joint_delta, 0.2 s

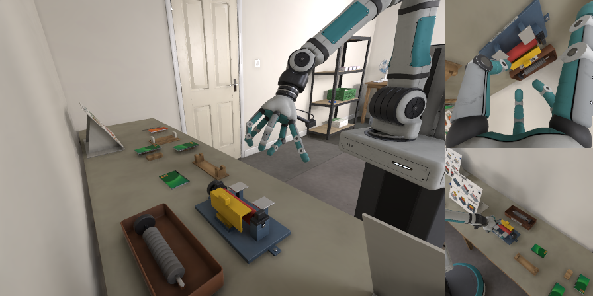R joints 5 -4 132 33 25 -51, 548 18 204, 52 19 -83, 78 28 55, 56, tips 0 -36 147, 111 -36 131, 21 29 147, -21 29 147, -107 -35 134. Torso joints 606. Base. Camera 794 523 421, -23 -90 -36, -96 26 -6

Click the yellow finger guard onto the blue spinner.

R511476527551490443501t500500500i502499498m500500500r501499500l496499496 B500500500
